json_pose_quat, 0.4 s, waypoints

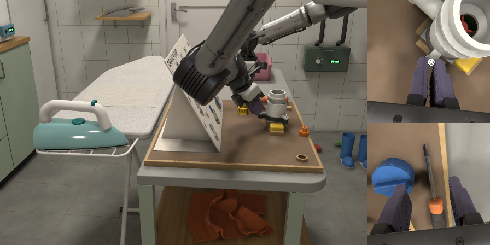R 583 -243 83, 0 0 -100, 70 -72 0, 50. L 392 -80 86, -14 -55 -82, -97 24 1, 8. Base. Camera -378 854 523, 72 -59 -38, -64 -77 -1
{"right": {"position": [0.583, -0.243, 0.083], "rotation": [0.002, -0.926, -0.377, 0.000], "gripper": 0.050}, "left": {"position": [0.392, -0.080, 0.086], "rotation": [0.238, 0.591, -0.749, 0.181], "gripper": 0.008}, "base": [0.000, 0.000, 0.000]}

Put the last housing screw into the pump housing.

{"right": {"position": [0.583, -0.243, 0.082]}, "left": {"position": [0.392, -0.080, 0.080], "gripper": 0.000}}
